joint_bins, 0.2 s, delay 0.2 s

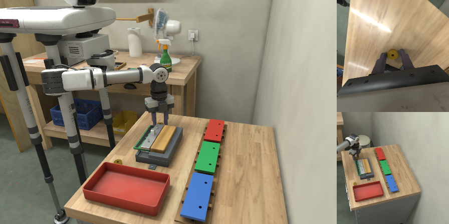R joints 87 103 -83 126 -75 88 -93, 595 -142 18, 0 0 -100, 73 68 0, 39. Torso joints 551. Base. Camera 923 -956 522, -30 84 -46, 94 33 -2

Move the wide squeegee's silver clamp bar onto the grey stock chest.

134 134 141 125 138 130 144 91 128 128 128 128
